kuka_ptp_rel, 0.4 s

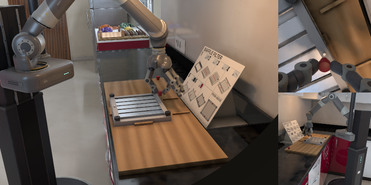R joints -37 36 -5 99 -10 51 7, 544 311 113, 3 0 -100, 98 17 3, 17, tips 0 -21 175, 30 99 175, 0 19 178, -30 99 175. Torso joints 814. Base. Camera 1110 -828 586, -48 80 -36, 86 50 -3

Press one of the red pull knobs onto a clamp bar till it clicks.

PTP_REL {A1 0.17, A2 0.13, A3 0.03, A4 0.03, A5 0.10, A6 -0.20, A7 -0.11}
GRIP(2.0)
